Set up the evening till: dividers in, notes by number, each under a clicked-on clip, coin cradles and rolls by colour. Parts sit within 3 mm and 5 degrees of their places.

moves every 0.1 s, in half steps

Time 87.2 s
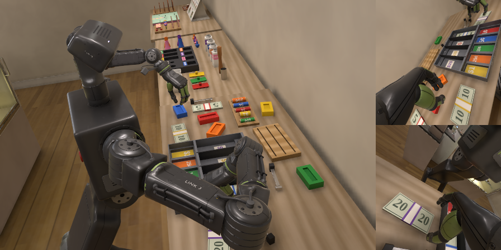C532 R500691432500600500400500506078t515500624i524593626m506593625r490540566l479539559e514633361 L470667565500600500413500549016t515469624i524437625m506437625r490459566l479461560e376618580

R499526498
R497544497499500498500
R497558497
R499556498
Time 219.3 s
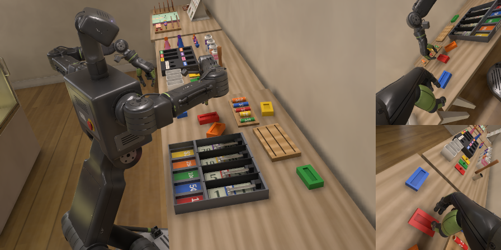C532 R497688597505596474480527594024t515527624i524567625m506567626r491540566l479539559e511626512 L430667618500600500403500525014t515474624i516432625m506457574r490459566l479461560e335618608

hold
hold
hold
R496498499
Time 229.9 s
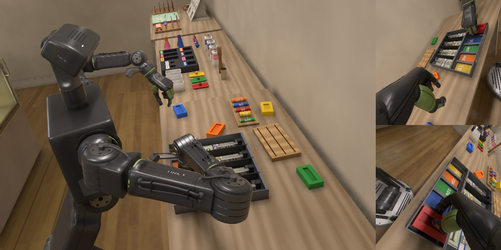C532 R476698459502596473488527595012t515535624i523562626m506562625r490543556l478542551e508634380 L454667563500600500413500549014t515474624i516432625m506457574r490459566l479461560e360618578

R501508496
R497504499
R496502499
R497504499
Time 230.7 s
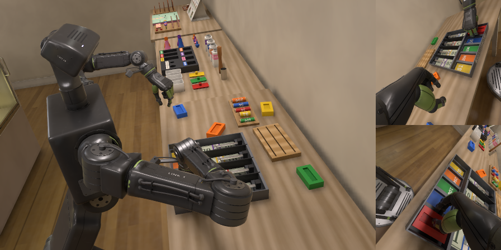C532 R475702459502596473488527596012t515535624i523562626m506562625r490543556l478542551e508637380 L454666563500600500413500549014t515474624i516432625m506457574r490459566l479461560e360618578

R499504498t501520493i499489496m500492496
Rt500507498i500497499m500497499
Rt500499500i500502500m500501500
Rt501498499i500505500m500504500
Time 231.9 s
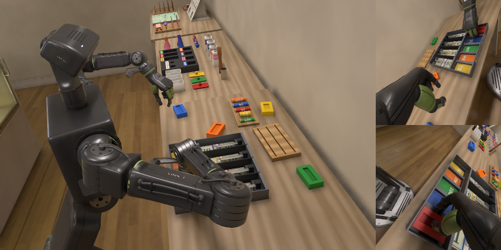C532 R475703459502596473488527596019t516530624i523563624m506566624r490543556l478542551e508637380 L454666563500600500413500549014t515474624i516432625m506457574r490459566l479461560e360618578

Ri501510502
R502502499m500503501
Ri501511502
Ri501511502
Ri502512503m500503502
hold
Ri502513503
Ri502514502
R502502499
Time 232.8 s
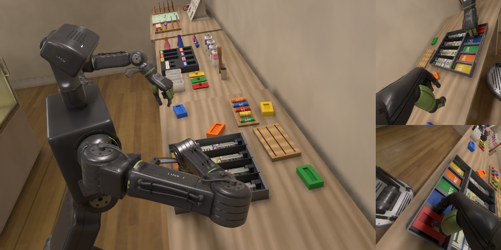C532 R475702459502596473488527596020t516530624i523564625m506566625r490543556l478542551e508637380 L454666562500600500413500549014t515474624i516432625m506457574r490459566l479461560e360618578

R502488499i502515502m499502501
R500470500t500492501i502521501m499509501r500499502l500499501
R498446501t500480500i500524497m500518499r500497503l500498504
R504426499t500477500i499512498m501518499r500498506l500499503
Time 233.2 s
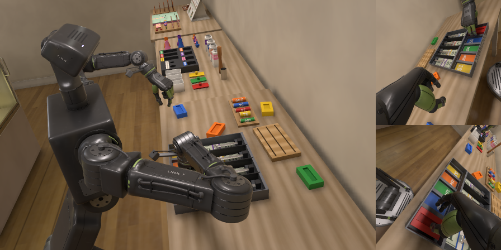C532 R476694460502596473488527596051t516518625i525589626m506580626r490541558l478540554e508633380 L454667563500600500413500549014t515474624i516432625m506457574r490459566l479461560e360618578

R525426499502510499500i499503499r500499504l501499505e502450487
R549438501504520501500l501499504
R574466505504528501500i500497500r500500502l501499504
R587492507506534500500i500498500r500500502l500500502
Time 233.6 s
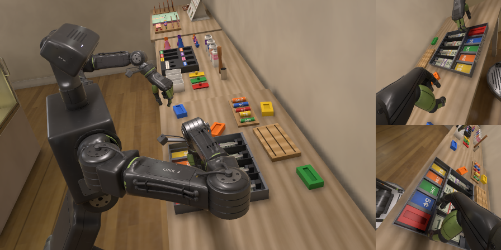C532 R485684461499597475501525597067t515506624i524588625m506587625r490540562l479539558e508625376 L454666563500600500413500549014t515474624i516432625m506457574r490459566l479461560e360618578

R594504507506536500500r500500502l500500502
R593506505506538498500r500500502
R593504505508538497500r500500502
R591504506507536495500r500500502e500498500
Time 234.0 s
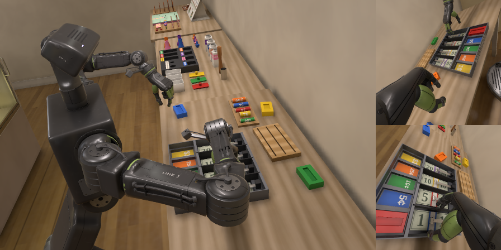C532 R508685463492598482531520593067t515506624i524587625m506587625r490540565l479539560e506627373 L454667563500600500413500549014t515474624i516432625m506457574r490459566l479461560e360618578

R591506506507536495500
R591504506507536495500
R589504506507536495500
R591504506506536494500
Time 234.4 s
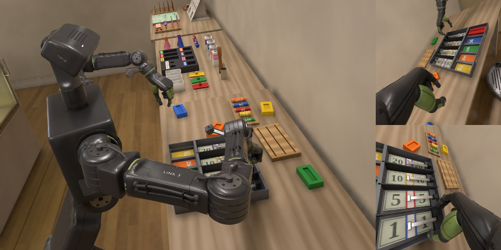C532 R526687465491599488553515584067t515506624i524587625m506587625r490540566l479539560e507628375 L454666563500600500413500549014t515474624i516432625m506457574r490459566l479461560e360618578

R591504506504536494500
R591504506504536494500e511502530
R589504506506536494500e511500532
R589504506506536492500 Le500500500
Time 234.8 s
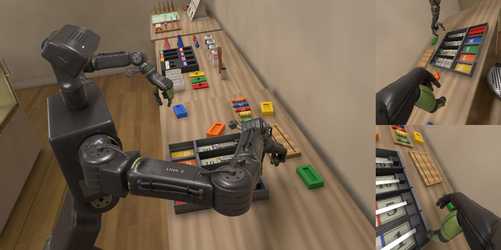C532 R549688468492600495576510564067t515506624i524587625m506587625r490540566l479539560e509629381 L454667563500600500413500549014t515474624i516432625m506457574r490459566l479461560e360619578

R587504507504536492500
R590502508504536492500
R590506508504536492500
R587504507502536493500
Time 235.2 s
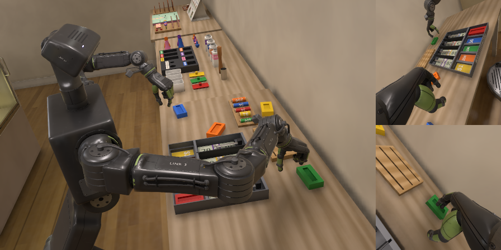C532 R569690470496600499591505541067t515506624i524587625m506587625r490540566l479539560e511630391 L454667563500600500413500549014t515474624i516432625m506457574r490459566l479461560e360618578

R583504506501534491500
R574502505501530491500
R554502504502524493500
R537500502501516496500
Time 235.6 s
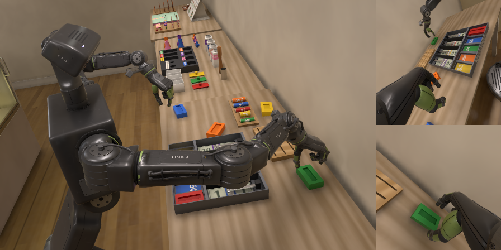C532 R583691472499600500598501521067t515506624i524587625m506587625r490540566l479539560e512632405 L454667563500600500413500549014t515474624i516432625m506457574r490459566l479461560e360618578

R517498500
hold
R499498498
hold
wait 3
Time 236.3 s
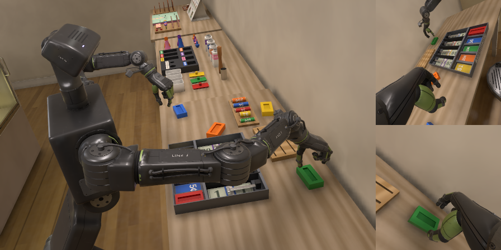C532 R585691472500600500598500520067t515506624i524587625m506587625r490540566l479539560e512632408 L454666563500600500413500549014t515474624i516432625m506457574r490459566l479461560e360618578

R497514499500502500500
R498534501
R498552501502502499500
R496558501
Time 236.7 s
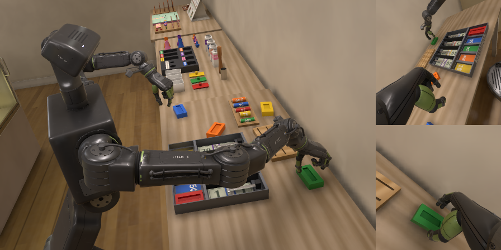C532 R585699473500600500598500518067t515506624i524587625m506587625r490540566l479539560e511636410 L454666563500600500413500549014t515474624i516432625m506457574r490459566l479461560e360618578

R497548499e495520517
R499532498
R497514499500500500500
hold
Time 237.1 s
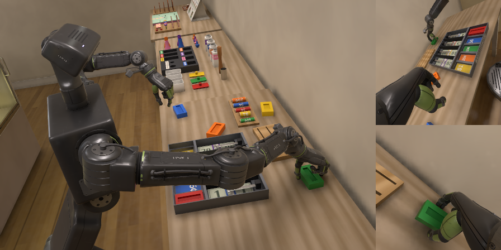C532 R585706473500600500598500518067t515506624i524587625m506587625r490540566l479539560e511639412 L454666563500600500413500549014t515474624i516432625m506457574r490459566l479461560e360618578

hold
Rt500506500i500495500m500495500
hold
Rt499506500i500495500m500495500
Rt499505500i500495500m500495500
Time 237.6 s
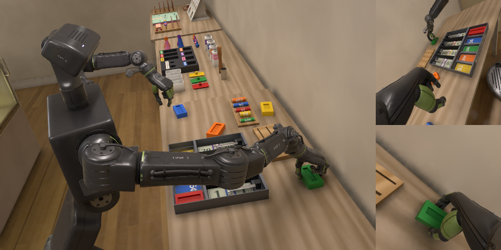C532 R585706473500600500598500518056t515512624i524582625m506582625r490540566l479539560e511639412 L454666563500600500413500549014t515474624i516432625m506457574r490459566l479461560e360618578

Rt500504500i500495500m500495500
Rt500504500i500495500m500495500
Rt501506500i500497500m500497499
Rt502523496i499490498m500490497r500500498l500500498
Rt503538490i498483497m499483495r500500497l501500497
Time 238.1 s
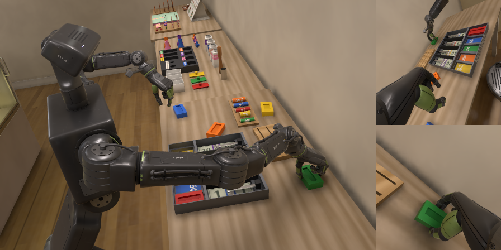C532 R585706473500600500598500518051t515513624i524579625m506579625r490540566l479539560e511639412 L454666563500600500413500549014t515474624i516432625m506457574r490459566l479461560e360618578

Rt504542487i498480496m499480494
Rt504543486i498477495m499478493r500500497l501501497
Rr500500497
Rl500500498
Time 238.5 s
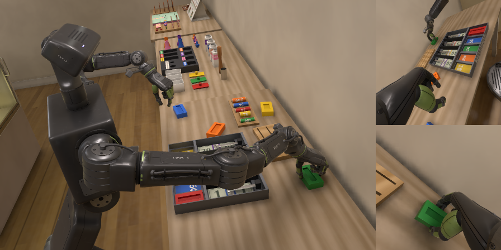C532 R585706473500600500598500518048t515516624i524578625m506578625r490540562l479540556e511639412 L454666563500600500413500549014t515474624i516432625m506457574r490459566l479461560e360618578

Rr500500497l500500498
hold
R499496498t503543485r500501497l500501498
R499482498
R499464498
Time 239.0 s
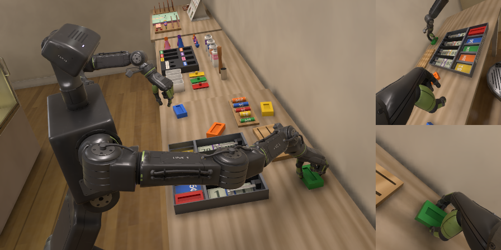C532 R585705473500600500598500518048t515516624i524578625m506578625r490541558l479540553e511639412 L454666563500600500413500549014t515474624i516432625m506457574r490459566l479461560e360618578

R499440496r499501499l500501498
R493424498500498500500
R471424502500490500500
R443442506500480500500r500501499e505468449
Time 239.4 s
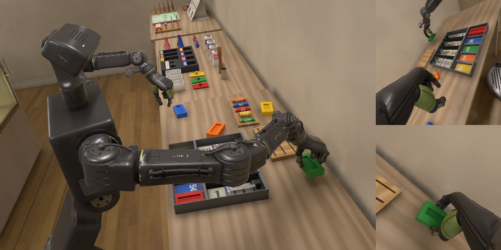C532 R583690474500600500598500521048t514516624i524578625m506578625r490542557l478541551e512632406 L454666563500600500413500549014t515474624i516432625m506457574r490459566l479461560e360618578

R420468509500470500500e500482441
R409492511501466502500e498494446
R405504513501464502500e495500451
R405504513501464502500e494504460
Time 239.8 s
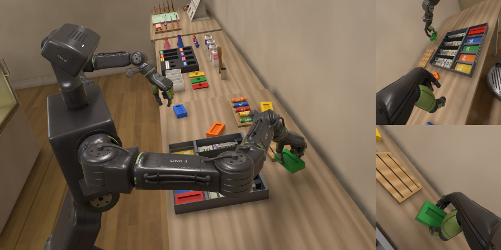C532 R564687476501600500590499544048t514516624i524578625m506578625r490542556l478541551e512630394 L454667563500600500413500549014t515474624i516432625m506457574r490459566l479461560e360618578

R403502514501462502500e494502466 L499496498
R403504514501462502500e496498470
R402506512501464502500
R402502512501464502500
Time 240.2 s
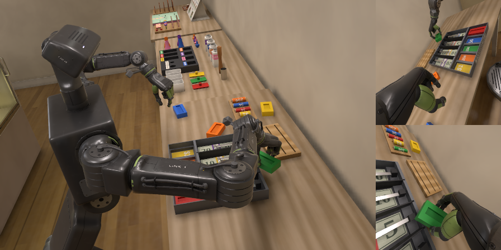C532 R543688479500600500574499567048t514516624i524578625m506578625r490542556l478541551e511630387 L454667563500600500413500549014t515474624i516432625m506457574r490459566l479461560e360619578

R405500513500462500500
R407504512498462501500
R405504513499464503500
R403504514501464502500e500498500
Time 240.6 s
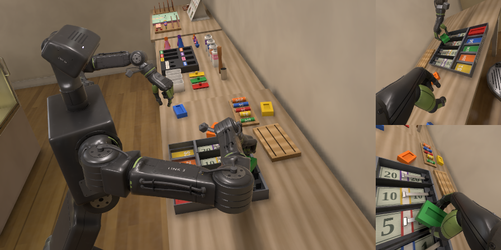C532 R523689482500600500553500585048t514516624i524578625m506578625r490542556l478541551e510631384 L454666563500600500413500549014t515474624i516432625m506457574r490459566l479461560e360619578

R403502514501464502500
R405500515500464500500
R405504513500464500500
R405504513501464502500
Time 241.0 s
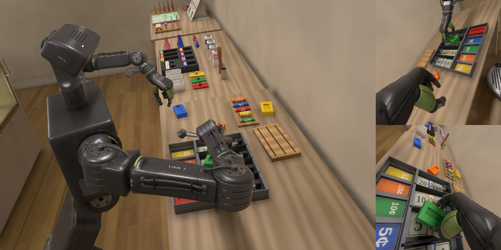C532 R502690485501600500528500596048t514516624i524578625m506578625r490542556l478541551e510632387 L454666563500600500413500549014t515474624i516432625m506457574r490459566l479461560e360618578

R405502513501462502500
R407502512500464500500e506500534
R409502511500466500500
R419502510500470500500
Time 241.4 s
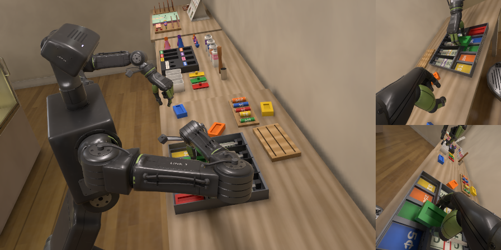C532 R482691488500600500501500600048t514516624i524578625m506578625r490542556l478541551e511633394 L454666563500600500413500549014t515474624i516432625m506457574r490459566l479461560e360618578

R439500507501476502500
R459500504501484502500
R479498501
R493498498500498500500
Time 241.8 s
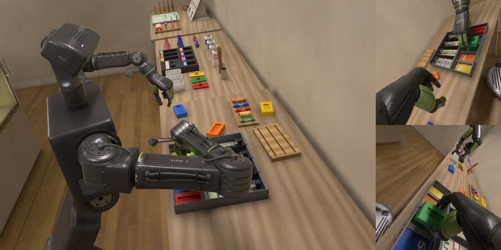C532 R472691490500600500489500599048t514516624i524578625m506578625r490542556l478541551e512634398 L454666563500600500413500549014t515474624i516432625m506457574r490459566l479461560e360618578

hold
hold
hold
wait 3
R501508496
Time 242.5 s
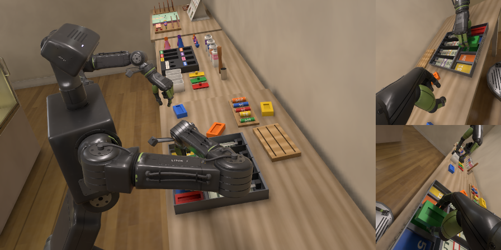C532 R472691490500600500489500599048t514516624i524578625m506578625r490542556l478541551e512634398 L454666563500600500413500549014t515474624i516432625m506457574r490459566l479461560e360618578

R501518496499502503500
R499526496
R499528498
R499528498
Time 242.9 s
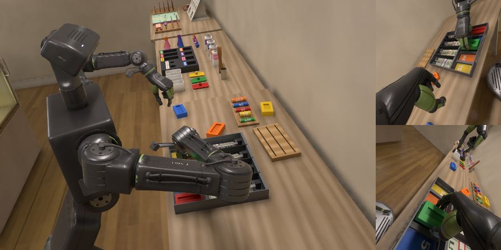C532 R472697490499600499490501599048t514516624i524578625m506578625r490542556l478541551e511637398 L454666563500600500413500549014t515474624i516432625m506457574r490459566l479461560e360618578

R499520498
R499514496t505543485m500479494r500501499
R501506496
R499502498
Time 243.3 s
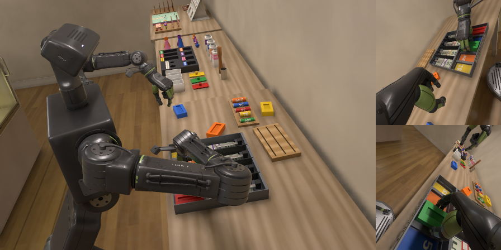C532 R472700489499600499489500599048t514516624i524578625m507579625r490543556l478541551e511640398 L454666563500600500413500549014t515474624i516432625m506457574r490459566l479461560e360618578

R496502499
R496504499
R499506496
R501508496
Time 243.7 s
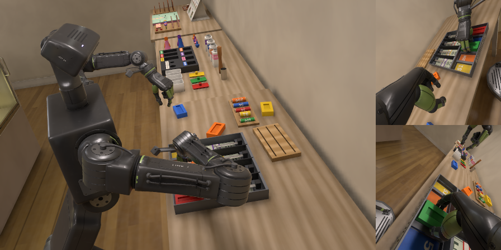C532 R472702490499600499490500599048t514516624i524578625m507579625r490543556l478541551e510641398 L454666563500600500413500549014t515474624i516432625m506457574r490459566l479461560e360618578

R499508496
R499508496
R497508497t504533491i498483497m499483496
Rt501512498i499494499m500494499
Rt500499500i500501500m500501500
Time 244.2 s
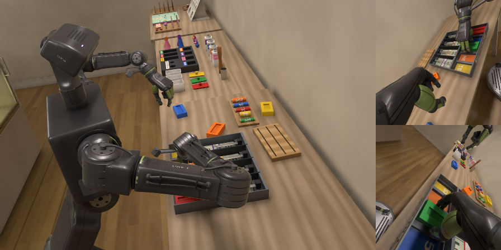C532 R472702490499600500490500599048t514516624i524578625m506579626r490543556l478541551e510642398 L454666563500600500413500549014t515474624i516432625m506457574r490459566l479461560e360618578

Rt500497500i501503500m500503500
R499506496t500496500i500505500m500505500
Rt501494500i500506500m500506500r500498504l500500503
Rt501497500i500503500m500507500l500499503
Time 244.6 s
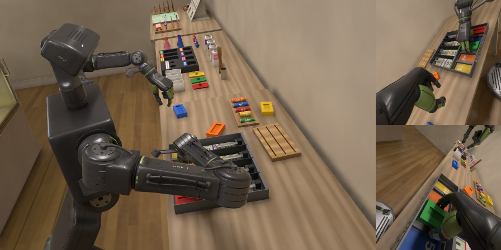C532 R472703490499600500489500599057t514510624i524583625m506581625r490542556l478541551e510642398 L454666563500600500413500549014t515474624i516432625m506457574r490459566l479461560e360618578

Rt501500500i500499500m500507500r500498507l501498506
Rm500507500l500499504
Rt500502500m500506501r500500504l500500503
R498498501r500500502l500500502
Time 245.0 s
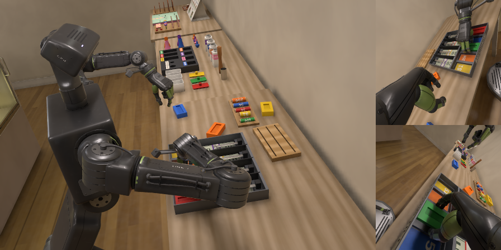C532 R472703490499600500490500599060t515510624i524583625m506586625r490541563l478540557e510642398 L454666563500600500413500549014t515474624i516432625m506457574r490459566l479461560e360618578

Rm500499501r500500503l501499503
Rt500509500i500495500m500496500r500500501l501499501
Rt501519498i499491500m500491499r500500498l501500498
Rt502524496i499488499m500488498
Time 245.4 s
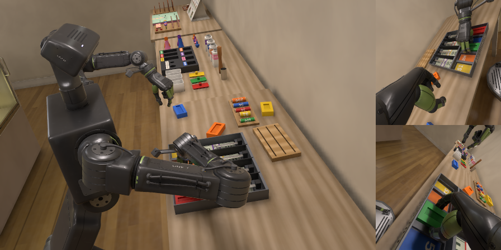C532 R472703490499600500490500599052t515515624i524580625m506583625r490541565l479539558e510642398 L454666563500600500413500549014t515474624i516432625m506457574r490459566l479461560e360618578

Rt500496500i500502500m500499500r500500501l500500501
Ri500503500l500500502
Rt500492500i500505500m500503501
Rm500503501r500500501l500500501
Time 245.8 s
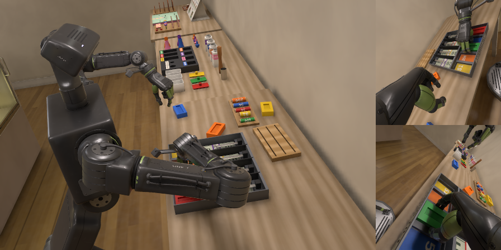C532 R472703490499600499490500599056t515511624i524582625m506581625r490541565l479539559e510642398 L454666563500600500413500549014t515474624i516432625m506457574r490459566l479461560e360618578

Rt500498500i500504500m500504501
Rt500501500i500500501
Ri500499500m500504501
Ri500498500m500504501
hold
Rm500504501
hold
Lt500501501i499498501m500500501
Rm500504500 Lt500509502i500489502m499499512
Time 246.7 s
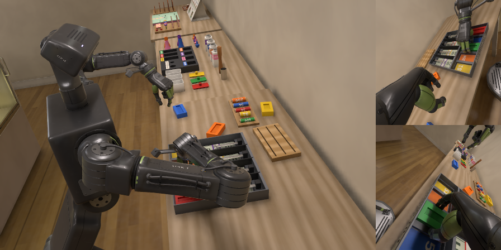C532 R472703490499600500490500599059t515510624i524584625m506583625r490540566l479539559e510642398 L454666563500600500413500549014t515474624i516432625m506457574r490459566l479461560e360618578

Rm500505500 Lt500522502i503477502m498487534
Lt500532499i507469499m498456547
Lt500529497i505476498m499442538
Li506484497m502456518
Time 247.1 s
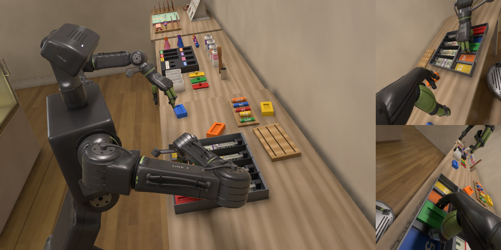C532 R472703490499600500490500599060t515510624i524584625m506585625r490540566l479539559e510642398 L454666563500600500413500549066t515499626i520405627m504433618r490459566l479461560e360618578

Rm500502501 Lm502474502
Lt500503499m502489499
hold
Rm501501501 Lt500501500
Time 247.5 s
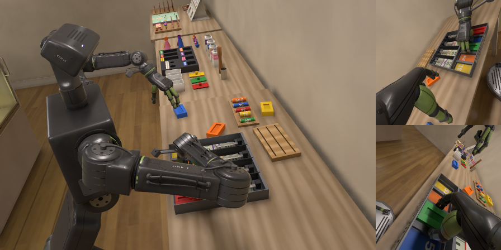C532 R472703490499600500490500599059t515510624i524584625m506585625r490540566l479539559e510642398 L454666563500600500413500549096t515512623i524394624m506394625r490459566l479461560e360618578

hold
Rm501501500
R499494496 L499500503500498500500t500485502i500509501m500510500
R499480496m500501500e506478504 L502506516500492500500t500488502i500512501m500512500
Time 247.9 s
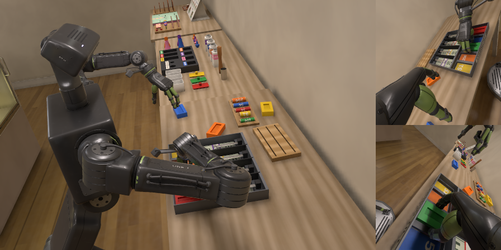C532 R472703490499600500490500599060t515510624i524584625m507585626r490540566l479539559e510642398 L454667563500600500413500549096t515510624i524396625m507395625r490459566l479461560e360618578

R499460498e508466506 L506514534500484500500t500487501i500513501m500512500
R500438500m499499500 L509524554500476500500t500492500i500510500m500511500
R501422496m500498500 L511532573502468499500t500492501i499503501m500504500l500500499
R503410486500502500500 L513536583502464499500t500500499i500501500m500502500l500501500
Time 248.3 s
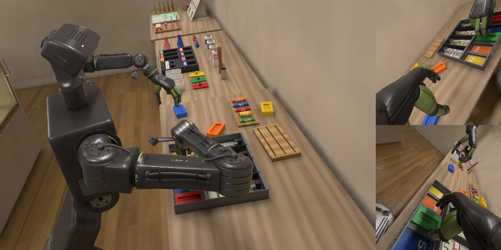C532 R472689489499600499490500599059t515510624i524584625m506584626r490540566l479539559e512633398 L457673577500600500405500530069t515494625i523410626m506410625r490459566l479461559e360618578

R515418469500504500500 L514538586502462499500t500491500i500504500m500505500l500500499
R532444440500508500500 L514538586502462499500t502472496i499515499m500515498r500500497l500500498
R542466415500510500500 L516538586502462499500t500500499i500502500m500502500r500500501l500500501
R546478403500512500500 L516538586502460499500r500500501l500500501
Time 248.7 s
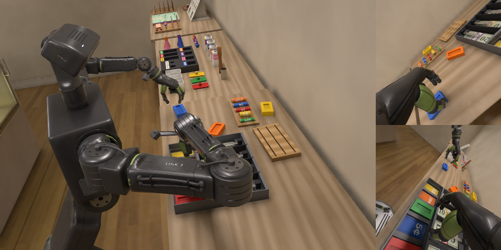C532 R480678476499600500496500600059t515510624i524584625m507584626r490540566l479539559e510625383 L460682597500600500400500502050t516482624i523417626m506417625r490460565l479461559e364620580

R546482403500512500500 L515536584500462500500t499516501i501493500
R545484405500512500500e448484389 L512536581500464500500
R545484407500512500500e438484397 L510532571502468499500
R547484407500512500500 L508522552503476501500
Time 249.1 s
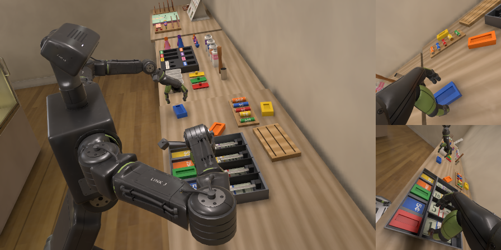C532 R490674456499600500505500600059t515510624i524584625m507584626r490540566l479539559e498622358 L463690614500600499403500476066t515494625i524413626m506413625r490460566l479461560e370624582

R549484404498514501500 L507512531503486501500
R548484402497514499500 L502502512502494499500
R546484403499512498500
R546484403500512500500
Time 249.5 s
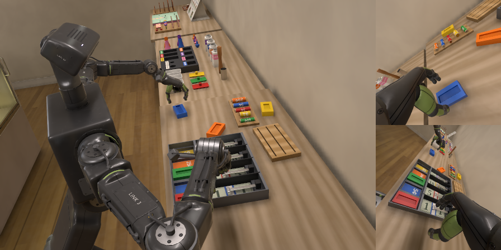C532 R501671435500600500515500599059t515510624i524584625m507584626r490540566l479539559e480621340 L463691616500600500404500472066t515494625i524413626m506413625r490460566l479461560e372626582

R549484404500512500500
R549486404500512500500
R545486407497512499500
R543486412497512499500e452506479 L499498498
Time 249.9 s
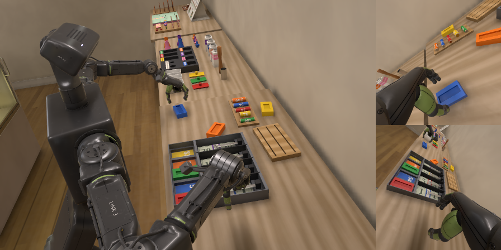C532 R511668415500600500524500597059t515510624i524584625m507584626r490540566l479539559e464621331 L463691616500600500404500472066t515494625i524413626m506413625r490460566l479461560e372626582

R536488428500510500500e466508487
R525490446500506500500e478506491
R515492465500504500500e488500496
R507496485e495500498
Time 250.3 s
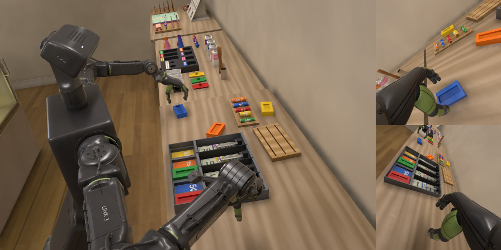C532 R517666405500600501529499596059t515510624i524584625m507584626r490540566l479539559e458622329 L463690616500600500404500472066t515494625i524413626m506413625r490460566l479461560e372626582

Re500500500
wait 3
L499498498
hold
R500500500
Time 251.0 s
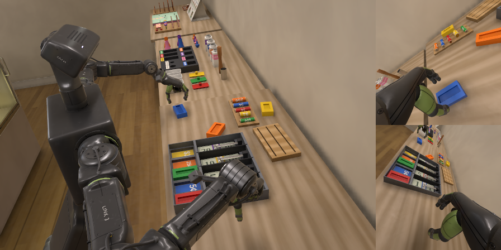C532 R517666405500600501529499596059t515510624i524584625m507584626r490540566l479539559e459622329 L463691616500600500404500472066t515494625i524413626m506413625r490460566l479461560e372626582

hold
hold
R497500499 L502514499
L504532499
